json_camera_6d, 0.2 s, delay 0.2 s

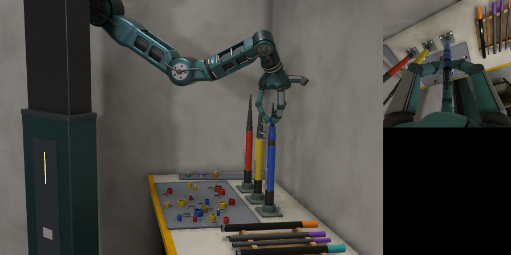R 258 -30 1543, -2 98 18, -68 12 -73, 14, tips 0 -15 151, 13 7 152, -14 8 152. Base. Camera 548, 1 -99 -17
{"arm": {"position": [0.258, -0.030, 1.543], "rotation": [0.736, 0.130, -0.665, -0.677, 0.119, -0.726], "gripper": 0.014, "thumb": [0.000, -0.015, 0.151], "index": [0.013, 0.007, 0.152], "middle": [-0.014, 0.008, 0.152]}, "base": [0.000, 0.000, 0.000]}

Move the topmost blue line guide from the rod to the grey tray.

{"arm": {"position": [0.258, -0.073, 1.536], "rotation": [0.736, 0.130, -0.665, -0.677, 0.119, -0.726], "gripper": 0.000, "thumb": [0.000, -0.008, 0.148], "index": [0.003, 0.002, 0.146], "middle": [-0.004, 0.002, 0.146]}, "base": [0.000, 0.000, 0.000]}
